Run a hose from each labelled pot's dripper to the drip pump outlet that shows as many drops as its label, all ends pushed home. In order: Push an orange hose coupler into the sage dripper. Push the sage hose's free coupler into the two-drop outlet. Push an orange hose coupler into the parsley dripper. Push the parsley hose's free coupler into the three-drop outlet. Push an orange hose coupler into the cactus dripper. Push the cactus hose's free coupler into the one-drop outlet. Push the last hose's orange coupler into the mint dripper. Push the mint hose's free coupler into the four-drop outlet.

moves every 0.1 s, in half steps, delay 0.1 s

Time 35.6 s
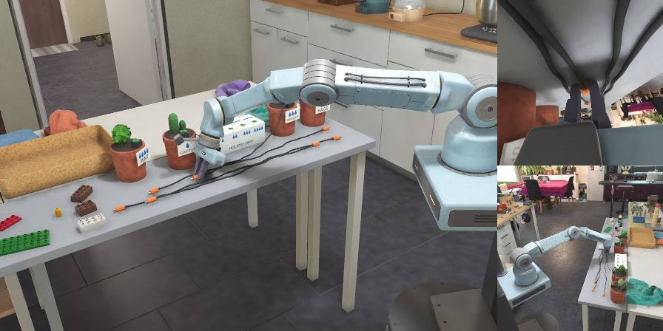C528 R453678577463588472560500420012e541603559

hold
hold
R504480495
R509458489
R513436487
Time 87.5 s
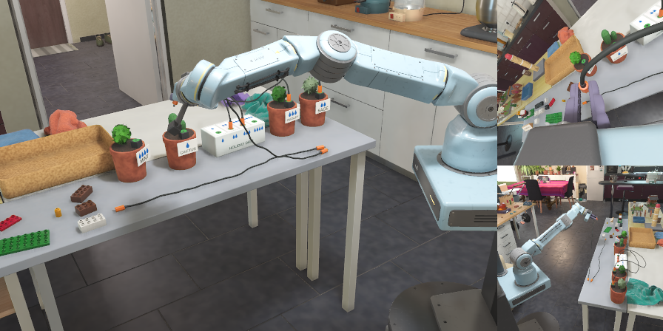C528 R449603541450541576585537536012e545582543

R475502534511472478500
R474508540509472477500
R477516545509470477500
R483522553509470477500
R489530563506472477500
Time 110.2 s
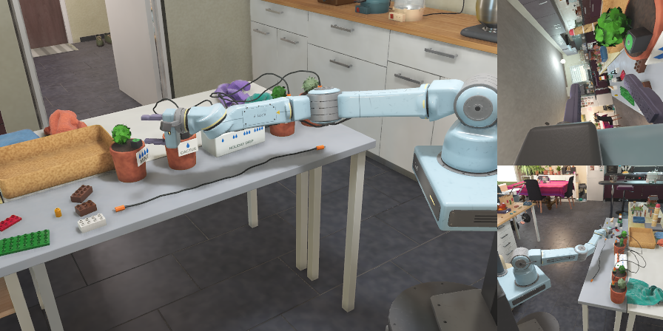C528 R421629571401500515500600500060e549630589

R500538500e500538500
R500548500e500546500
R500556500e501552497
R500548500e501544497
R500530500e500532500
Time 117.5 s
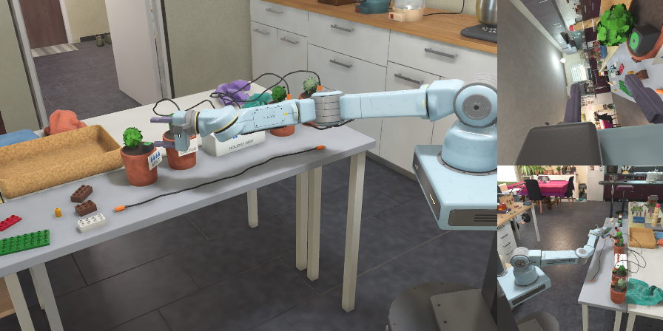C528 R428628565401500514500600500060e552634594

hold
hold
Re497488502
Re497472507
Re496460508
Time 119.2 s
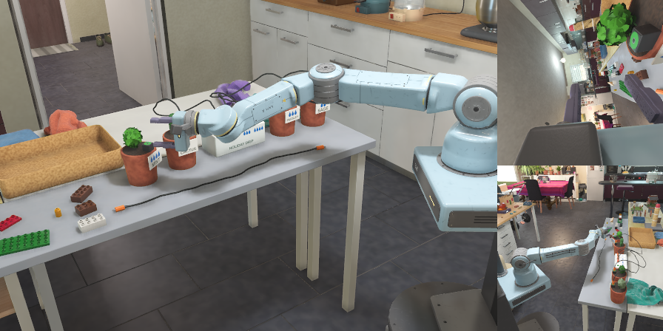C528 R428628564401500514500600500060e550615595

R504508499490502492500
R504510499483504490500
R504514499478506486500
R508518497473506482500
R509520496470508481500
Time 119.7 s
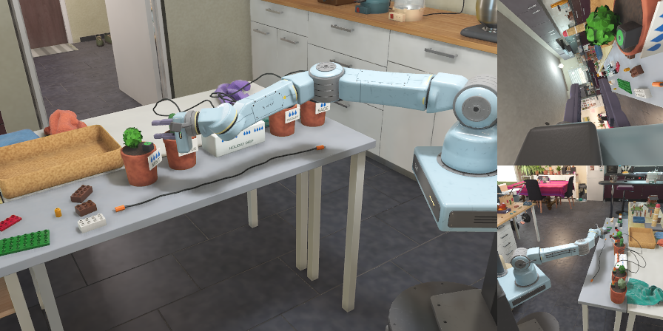C528 R429631564402509517507599488022e550614595

R511522498470508481500
R511524495469506480500
R511524498469508480500
R511524498471508479500
R511526495472508480500e499504498
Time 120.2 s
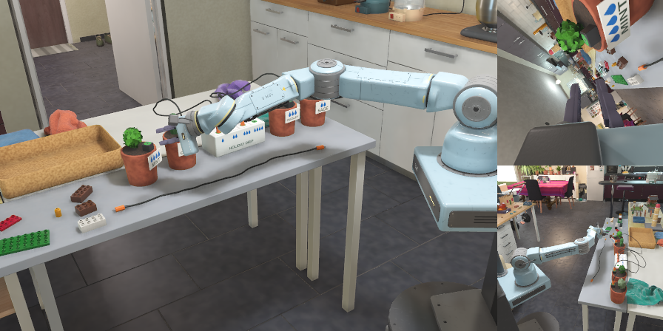C528 R432637563407532518523589460022e551612595

R513524494470508481500
R511526495469506480500
R512524497469506480500
R512524497470508481500
R513524494472508480500
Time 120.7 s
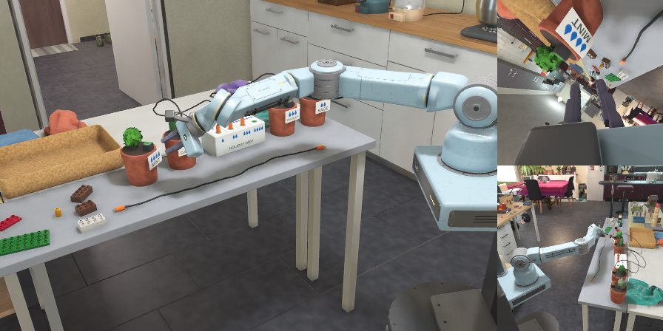C528 R436644562416554511535568435022e550612595

R512524492472508480500
R511526495470508481500e499518498
R511528495469506480500
R511530495469506480500
R512528492470508481500
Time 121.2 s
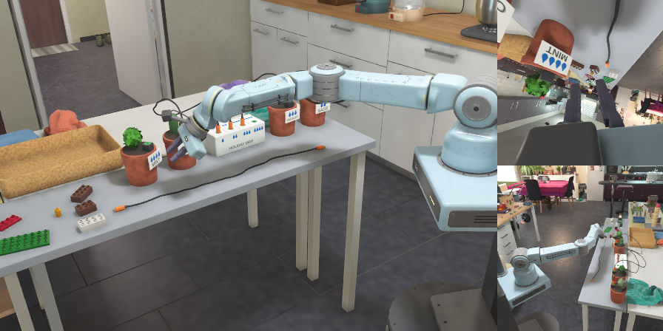C528 R439651560429570499540540417022e550615594

R512532492472508480500
R511536495473506482500
R508536494474506484500
R507536496478506486500
R505538497483504490500
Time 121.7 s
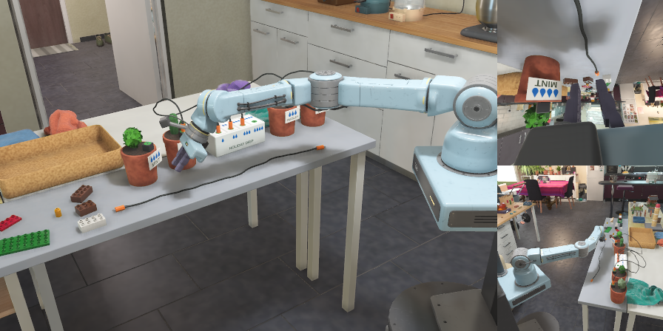C528 R442660559441579484538509408022e550620593

R503534501491502494500
R502530499
R499516498
hold
R501500502
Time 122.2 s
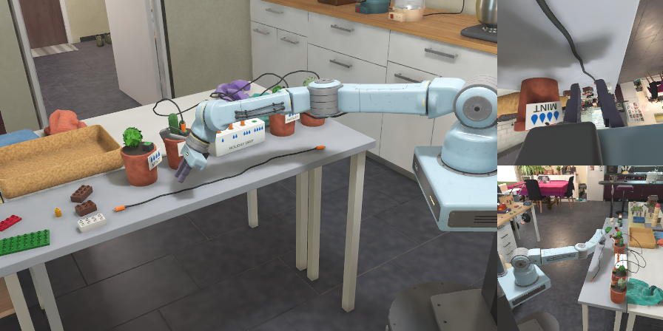C528 R443668558445581478536500407022e549625591

hold
R500502500
R491510497
R482520495
R478528493
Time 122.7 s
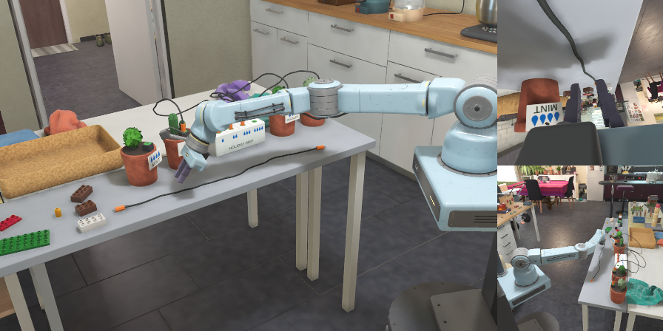C528 R442669558445581478536500407022e549625590

R478530493
R483528492
R487526495
R489520498
R491512497
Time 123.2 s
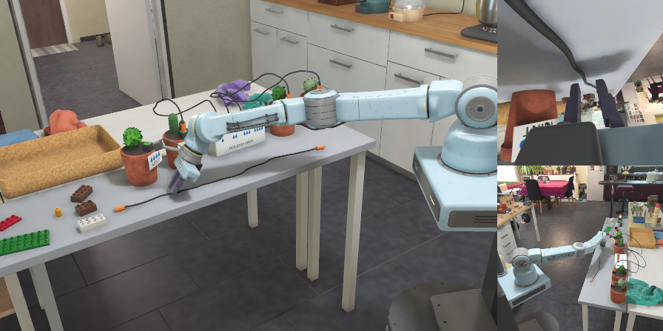C528 R437677556445581478536500407022e545629580

R496504498
R500502500
hold
R501500502500502500485
hold
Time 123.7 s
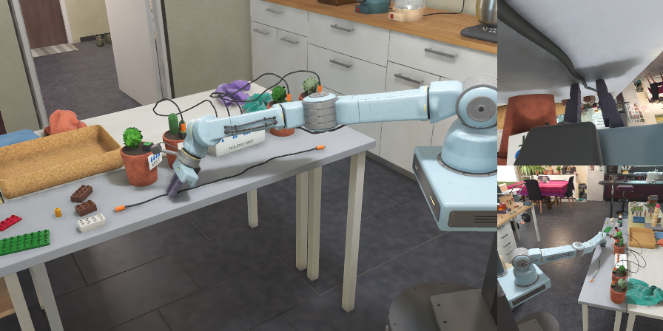C528 R436678555445581478536500407022e545630577

hold
hold
hold
hold
R515496512500492500500
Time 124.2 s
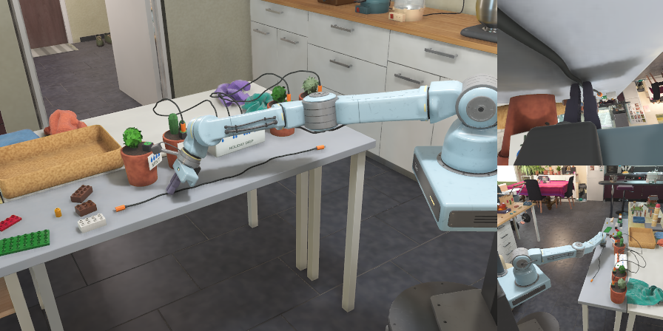C528 R436678556445581479536500407005e545630578

R534492525500486500500e524510568
R551492540500484500500e537516591
R560494542500482500500
R566496544500484500500
R570496547500488500500
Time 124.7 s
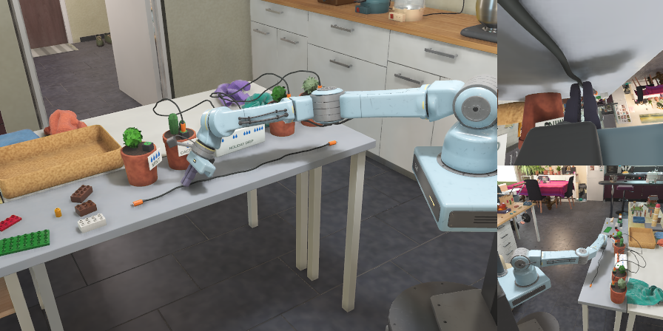C528 R448677564448581472548500412005e552632595

R570498547
R567500546499498498500e558510572
R561502541e555512559
R551504533e546510546
R540504524
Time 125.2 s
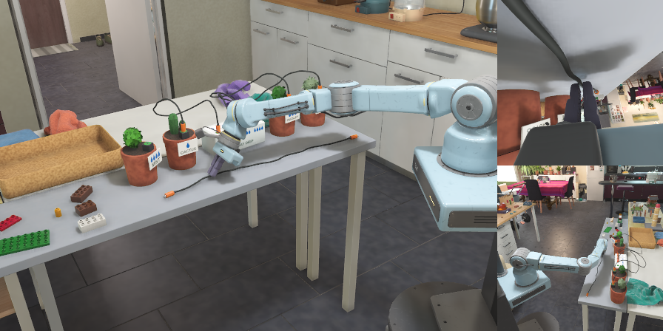C528 R466676576449581470551500414005e568635617

R531506517500500500517
R517502510
hold
R500500500
R497498499
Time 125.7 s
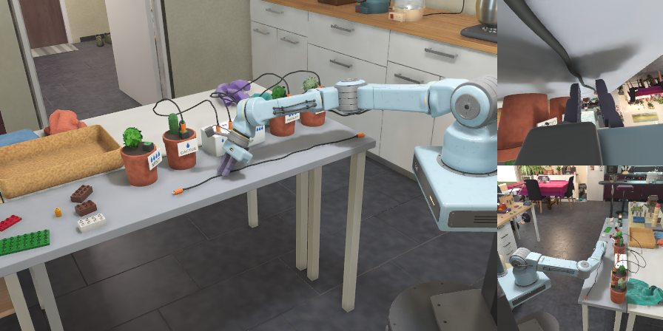C528 R471677579449581470551500414022e574636623

R491486494
R482472484
R466468468501496497500
R451470456502492496500e442476447
R440476447504490495500e436478430
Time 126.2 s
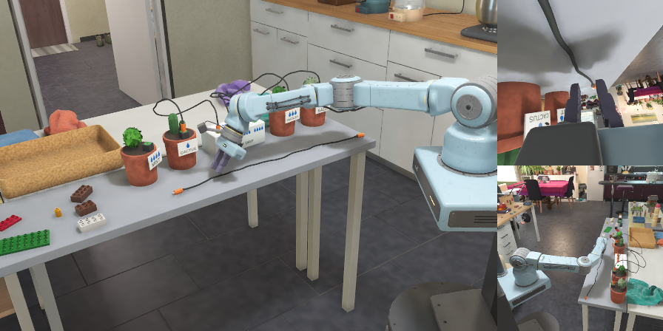C528 R465671574451581469553499415022e569631619

R439480445505488494500e432476418
R444486449504488495500e439480418
R456496460504490495500e454492425
R466500472505492497500e466492439
R477504480503494498500
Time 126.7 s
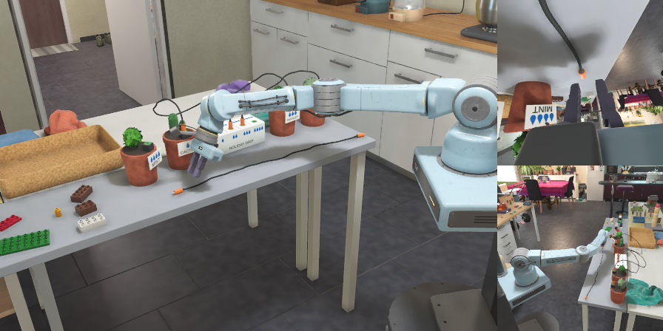C528 R451668561459585467562499421022e553627598

R489502491502496499500
hold
hold
hold
R490506500500506500503
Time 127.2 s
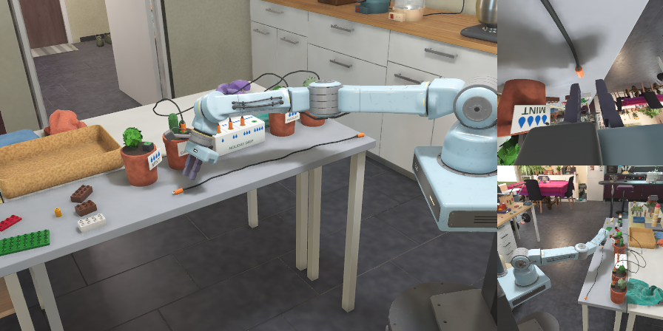C528 R449668559460586467564500423022e549626592

R483512497500512500500
R481516493500516500500
R483518497500518500500
R484520498500516500500
R489520498500514500500
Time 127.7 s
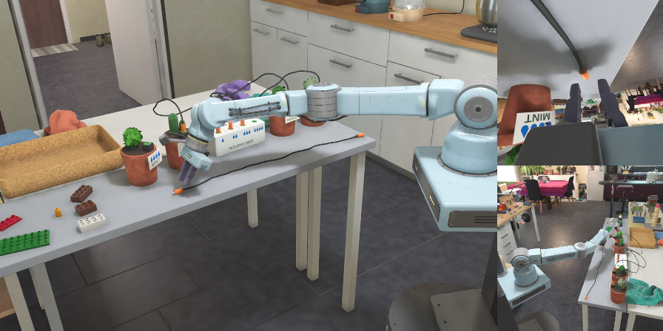C528 R445672559457586472553500415025e548626587

R489524498
R491526497
R492522496
R496514498
R497508499
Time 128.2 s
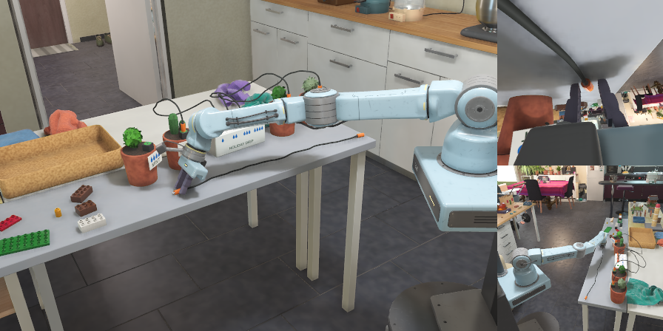C528 R442678558455586475549500413025e546629582

hold
hold
R500500500500502500475
hold
hold
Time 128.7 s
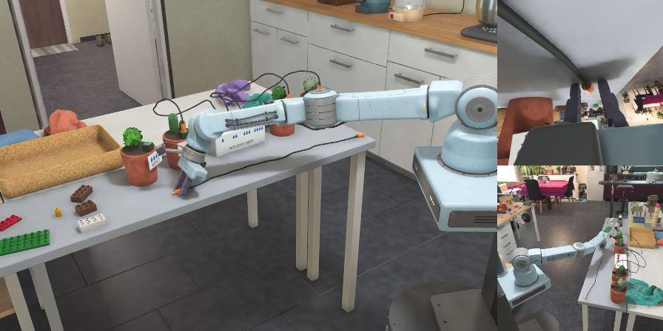C528 R442679558455586475548500413025e546629581

hold
hold
hold
hold
hold
hold
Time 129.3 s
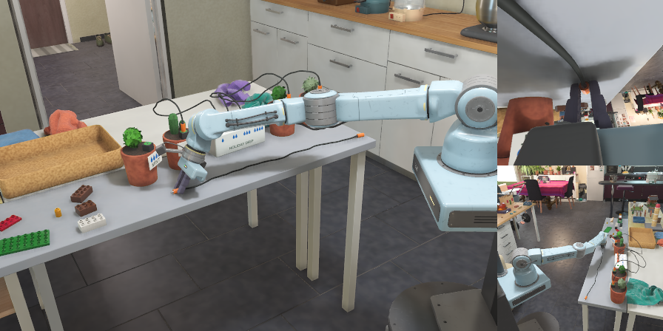C528 R442679558455586475548500413013e546629581

hold
hold
hold
R502480496
R503458493
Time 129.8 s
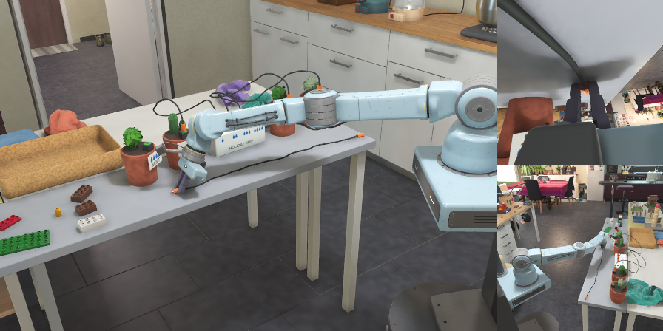C528 R442678558455586475548500413012e546629581

R501442494507502500500
R499438496513502498500
R499446498525504498500
R499460503534506496500
R501466504538506496500
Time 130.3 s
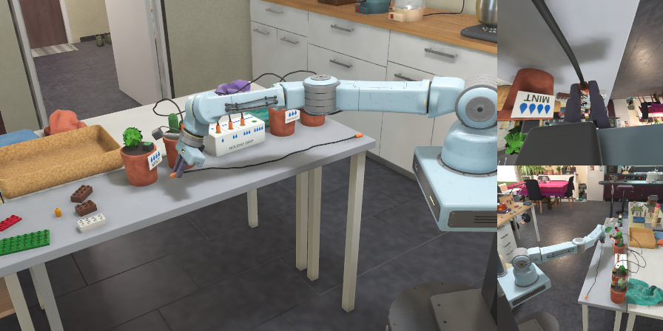C528 R442664557456589488547512412012e545619581

R501470509538506496500e490472463
R504476509538504496500
R507478507538504496500
R507476507537502494500
R507480510537498494500
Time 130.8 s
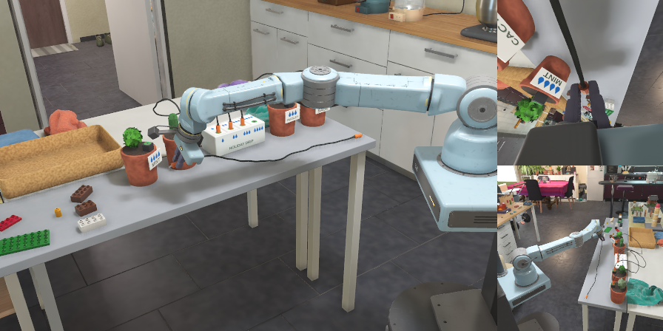C528 R443656559459588523544541420012e542610572

R508480509539496493500
R508480509537496494500
R506478508536496492500
R501478509538494491500
R500478507536492492500
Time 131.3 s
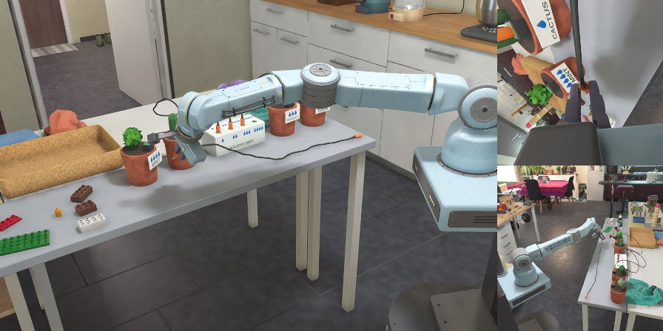C528 R445650562463577551551563441012e541607564

R500478507535490491500
R498478508535488491500
R495478506535488491500
R495478506534486489500
R493478504535484488500
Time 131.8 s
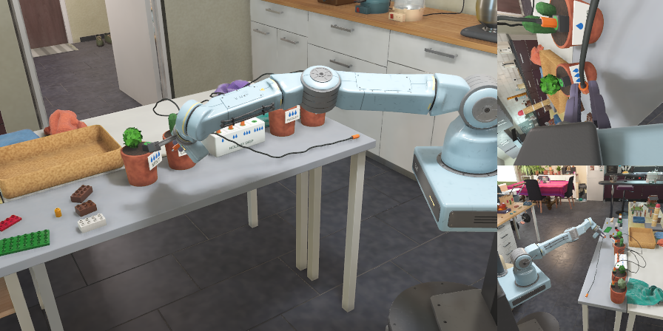C528 R444644564462560571561573471012e540606556

R492478506534484489500
R489478505531482489500
R488478503530480487500
R487480502527480486500
R484482501527478486500e500502510
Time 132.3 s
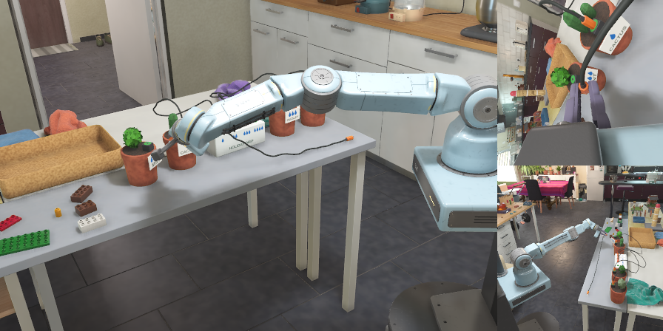C528 R441638565455542579572569505012e540606554

R482484502527478486500
R481486503526476485500
R479484502525474483500
R479486505522474483500
R476486504520474484500
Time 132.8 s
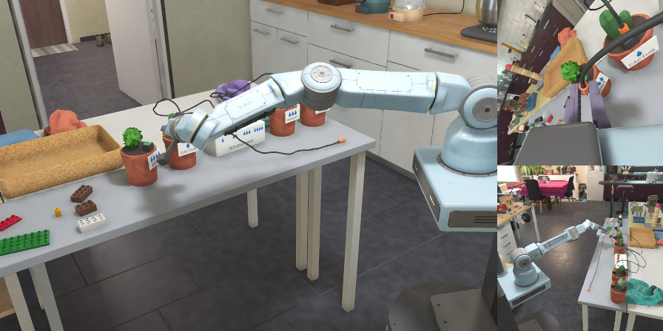C528 R436634566442530576576553537012e540605557

R479488502520472484500
R482490502519470482500
R485492506516470482500
R487492506515472483500
R490496507514472481500
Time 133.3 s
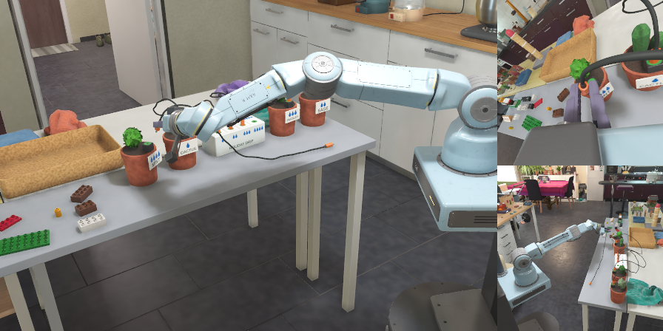C528 R431631567428528563569532565012e542600563

R490496507513470479500
R491498508511468480500
R491500508510468479500
R490500510510468479500
R488504508508470480500
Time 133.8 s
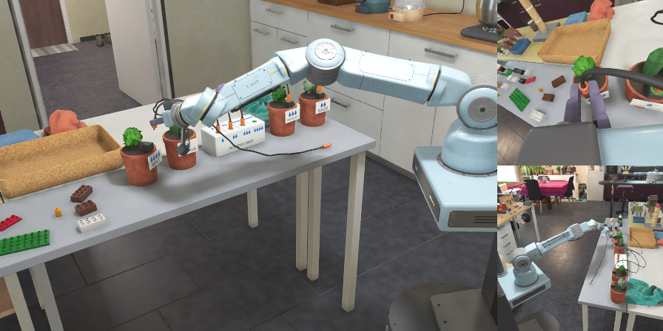C528 R428630569418537544551511585012e545594573

R488508508505472479500
R488508511504472481500
R485506510502476484500
R481508508501482487500
R477512509502488492500
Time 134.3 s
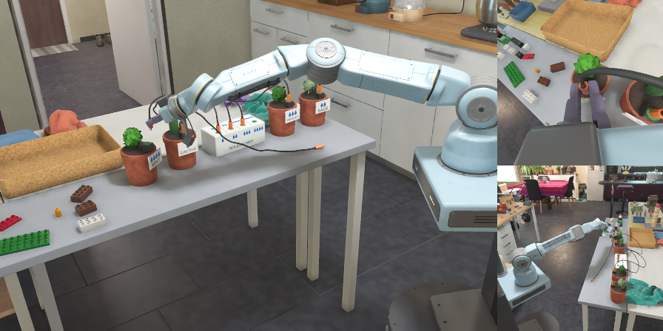C528 R424632571417550525529501596012e546594577

R475512510
R485508506
hold
hold
hold
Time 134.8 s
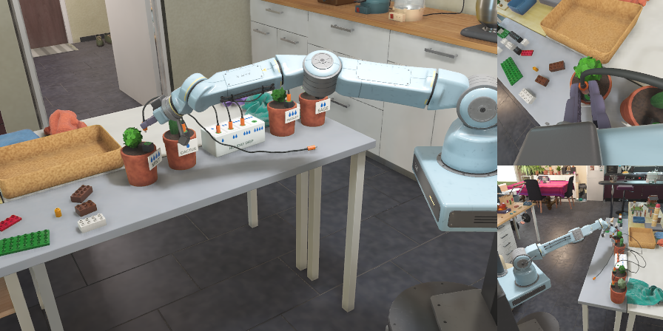C528 R420634573417552522526500597012e543601573

hold
hold
hold
hold
hold
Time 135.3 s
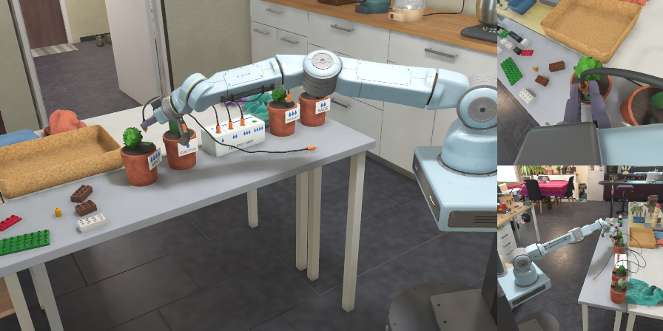C528 R420634573417552522526500597012e543601573

hold
hold
R501518502
R502534503
R501540504
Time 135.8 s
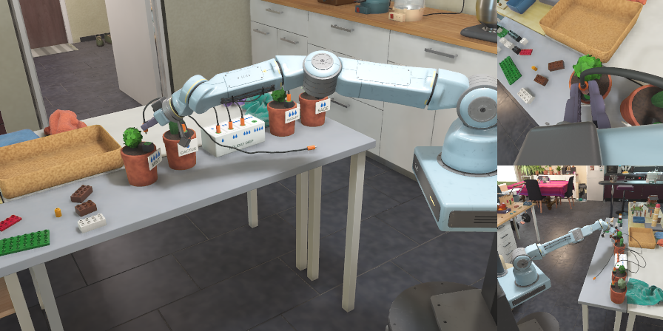C528 R421637573418552522526500597012e543601573

R498534501
R498532501
R500528500
R502528499
R500538500
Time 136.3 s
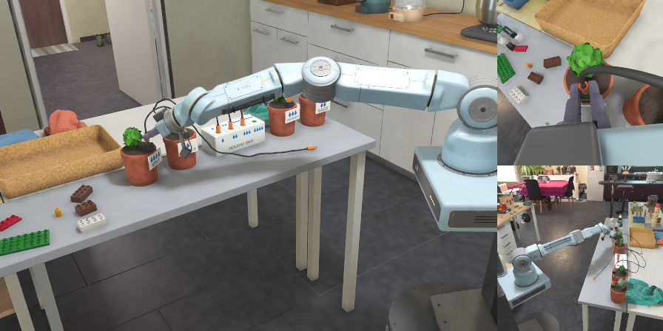C528 R420643573417551522526500597012e543606573

R500546500501500497500
R500554500
R501548502
hold
hold
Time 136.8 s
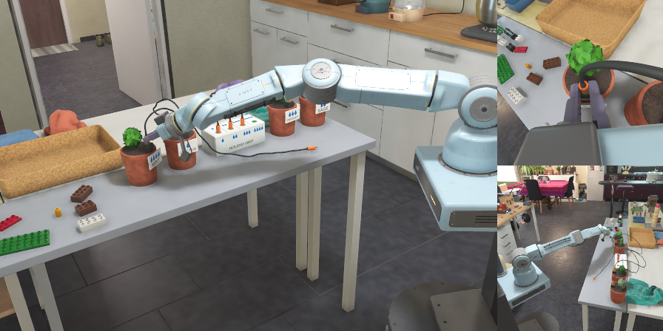C528 R420645573415548523526500597012e543607573

R500536500499500496500e499520506
R500524500501500497500
R500514500501500497500
R500504500
R500502500
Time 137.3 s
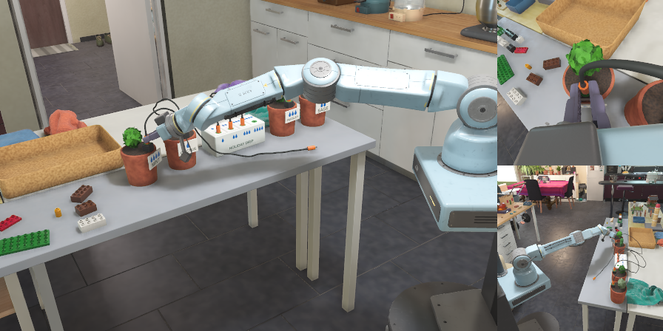C528 R420645573415547523526500597012e543607574

R500502500499500498510
hold
hold
hold
hold
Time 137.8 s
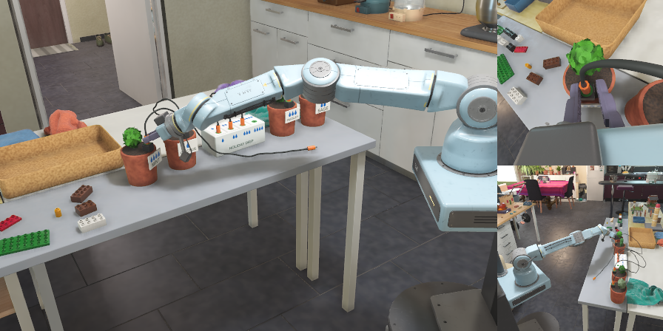C528 R420645573415548523526500597022e543607574

R505496497
R513490494
R529484490499500496500
R544484487498500489484
R555484485494500480500
